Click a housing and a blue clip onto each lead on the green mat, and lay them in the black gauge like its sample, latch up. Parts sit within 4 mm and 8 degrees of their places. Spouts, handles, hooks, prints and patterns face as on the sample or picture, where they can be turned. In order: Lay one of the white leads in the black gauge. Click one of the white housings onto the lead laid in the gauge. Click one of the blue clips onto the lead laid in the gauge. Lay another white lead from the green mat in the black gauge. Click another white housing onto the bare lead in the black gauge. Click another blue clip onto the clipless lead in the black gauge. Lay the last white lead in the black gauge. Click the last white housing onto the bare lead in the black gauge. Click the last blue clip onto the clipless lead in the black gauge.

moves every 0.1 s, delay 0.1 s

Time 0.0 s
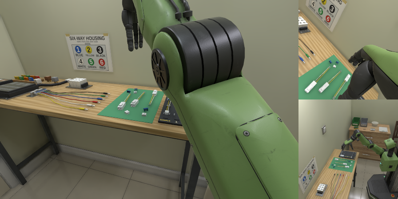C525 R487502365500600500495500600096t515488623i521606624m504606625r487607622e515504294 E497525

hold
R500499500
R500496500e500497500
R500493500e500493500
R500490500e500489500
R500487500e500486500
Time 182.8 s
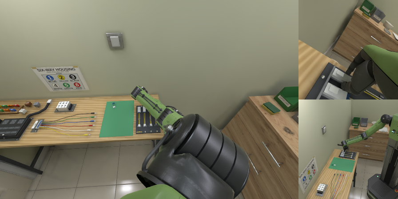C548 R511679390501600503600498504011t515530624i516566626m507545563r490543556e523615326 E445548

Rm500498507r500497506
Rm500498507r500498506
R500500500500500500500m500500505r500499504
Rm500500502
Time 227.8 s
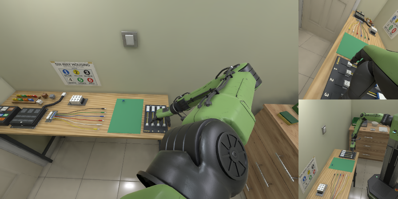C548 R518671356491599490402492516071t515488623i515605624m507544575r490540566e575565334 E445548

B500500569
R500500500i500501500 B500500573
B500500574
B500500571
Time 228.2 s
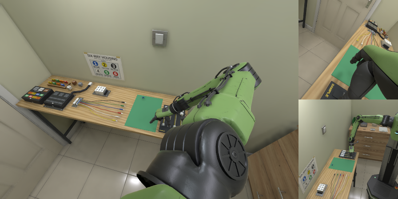C548 R517671356491599490401492515071t515488623i515605624m507544575r490540566e575565334 E445548

B500500566
B500500558
B500500547
B500500532
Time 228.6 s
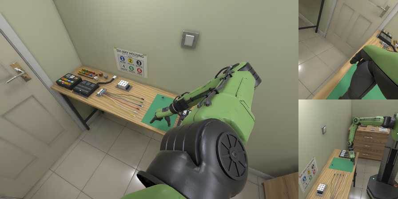C548 R518671356491599490401493515071t515488623i515605624m507544575r490540566e575565334 E445548

R501500499 B500500517
hold
R502500500
hold
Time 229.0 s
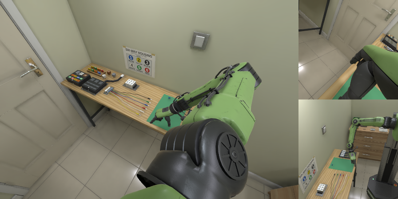C548 R518671356491599490401492515071t515488623i515604624m507544575r490540566e575565334 E445548

R500500500500501500500
hold
hold
hold
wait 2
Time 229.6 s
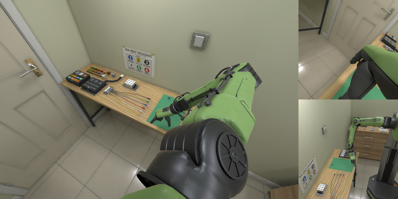C548 R518671356491599490402492516071t515488623i515604624m507544575r490540566e576565334 E445548

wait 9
R499500504501503500500t500504501i500498500
R497501509501507499500t500516501i500490501
R496502513502512499500t500517502i500488501
R494502517502515500500t500514501i500490500
R495502520503517500500t500513500i500490499
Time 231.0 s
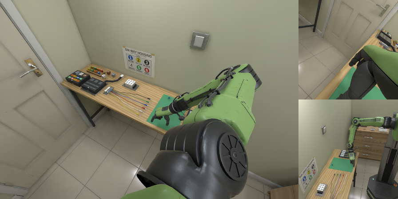C548 R517672360491599493404493528050t515503625i515592626m507544575r490540566e577567332 E445548

R495502521503518500500t500511500i500489500
R496502521503519500500t500511500i500488500
R497501522503518500500t500510500i500488500
R498500522504518500500t500509500i500488500
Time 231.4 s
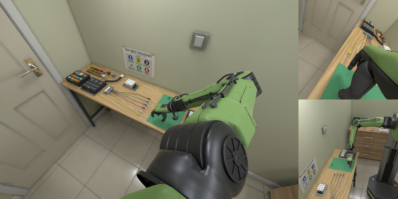C548 R515672370490599500415491552029t515517625i515579626m507544575r490540566e578572329 E445548

R499500521504519500500t500507500i500495500
R500500521503519501500t501503500i500495500
R501500521503518501500t500502499i500495499
R502500521504518501500t501513496i501484496m500500497r500501498
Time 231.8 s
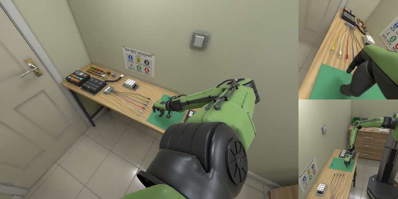C548 R515672379490599507433488573017t515525625i515570625m507544575r490540566e579578327 E445548

R503500520503519501500t500506499i500495499m500500499r500501500
R504499519503519501500t501512497i501491497m500500497r500501498
R504499519503519501500t499493502i499509502m499500502r500500502
R505499519503518501500i499508502
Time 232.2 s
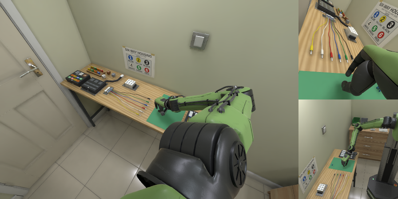C548 R516672388491599514455483588001t516535622i516558623m507544572r490541564e578584324 E445548

R506499518503518501500m500500502
R506499518502519502500
R506499517502519502500
R506498516502518501500
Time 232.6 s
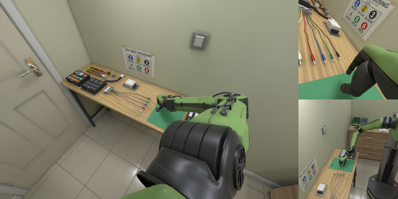C548 R519672396493598520481479596015t514526624i515567625m506544575r490541566e575591322 E445548

R507498516502519501500
R507498515502519502500
R507498514501519502500
R508498514501519501500
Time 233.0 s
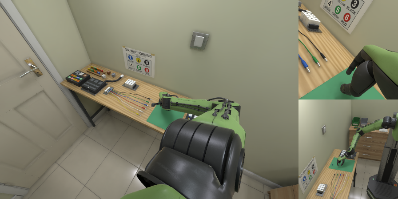C548 R522671402497597523509477597015t514526624i515567625m507544574r490541566e570598321 E445548

R508497514501518501500
R507496512501518502500
R507496511501518502500
R507496511500519502500
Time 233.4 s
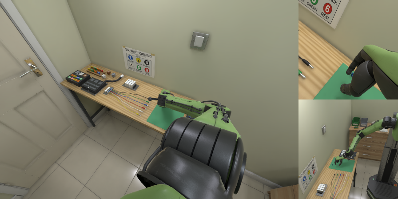C548 R526670408501597525535477591015t514526624i515567625m507544574r490541566e563603322 E445548

R507496511500519502500
R506495511500519502500
R507494510500518502500
R506494509500518503500
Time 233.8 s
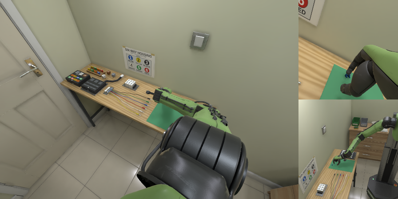C548 R528669412504597524560478577015t514526624i515567625m507544574r490541566e554606325 E445548

R506493509500518503500
R506492510500519503500
R506491509499518503500
R505490508499518503500
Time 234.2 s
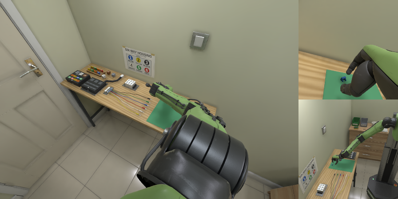C548 R531667416506597522577481561015t514526624i515567625m507544574r490541566e548606329 E445548

R506489508499518503500
R507488508499518504500
R507487507500518504500
R507487506500518504500
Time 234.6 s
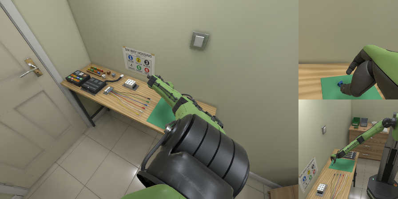C548 R533662420506598519593487535015t514526624i515567625m507544574r490541566e536603336 E445548

R508487505499518504500
R509486504499518504500
R510486503499517504500
R509487501499515504500
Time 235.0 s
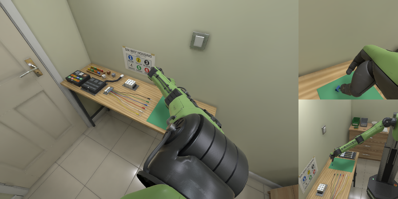C548 R537656422504599516599494509015t514526624i515567625m507544574r490541566e529596342 E445548

R508489500499513504500
R506492499499511503500
R505494499499508502500
R503497499500504501500
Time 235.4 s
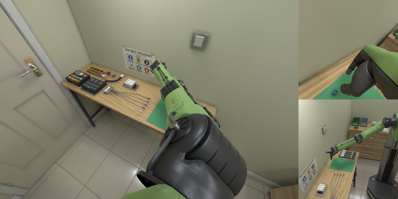C548 R540652422502599514600500491015t514526624i515567625m507544574r490541566e525590346 E445548

R501498500
hold
hold
R500501500
R500505500e500505500
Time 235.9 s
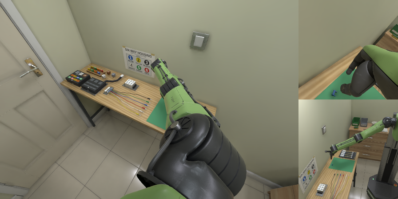C548 R540652422501599514599500489015t514526624i515567625m507544574r490541566e525589346 E445548

R500513499e500513500
R499521500e499519500
R499525500e499522500
R500526500e499523500
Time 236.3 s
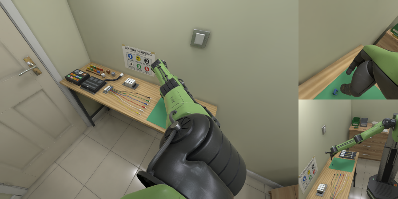C548 R540653422501599514599500489015t514526624i515567625m507544574r490541566e525591346 E445548

R500525500e500523500
R500520500e500522500
R500513501e501519501
hold
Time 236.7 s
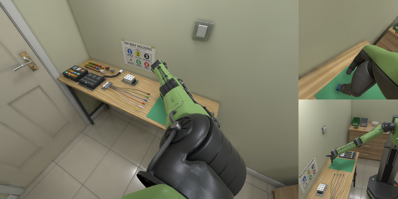C548 R540653422501599514599500489015t514526624i515567625m507544574r490541566e525591346 E445548

R500500500
hold
hold
hold
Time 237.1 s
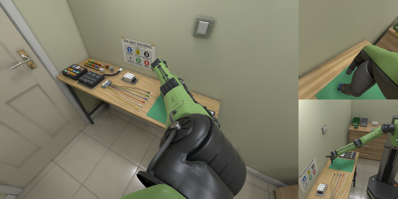C548 R540651422502599514599500489015t514526624i515567625m507544574r490541566e525589346 E445548

R499501499
hold
R499500499
hold
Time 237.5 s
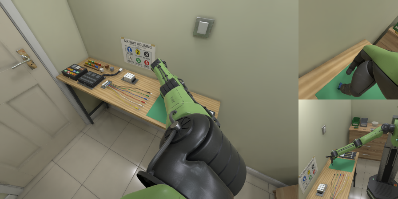C548 R540652422502599514599500489015t514526624i515567625m507544574r490541566e525590346 E445548

hold
hold
hold
R499499499
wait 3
R500502500
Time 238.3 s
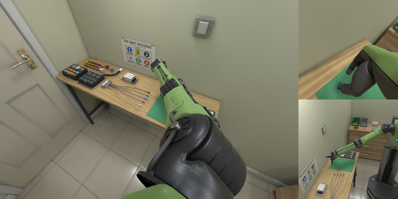C548 R540652422502599514599500489015t514526624i515567625m507544574r490541566e525590346 E445548

R500509500e500508500
R500517500e500517500
R500523500e500522500
R500523500e500522500
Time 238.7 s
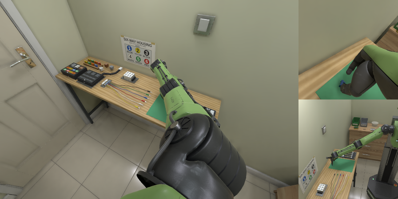C548 R540653422502599514599500489015t514526624i515567625m507544574r490541566e525590346 E445548

R500519500e500520500
R500511500e501515500
R500503500
hold
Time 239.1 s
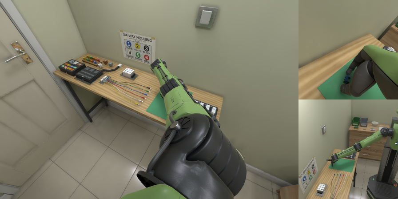C548 R540652422502599514599500489015t514526624i515567625m507544574r490541566e525590346 E445548

hold
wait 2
Rt501506500i500496500
hold
Rt500506500i500496500
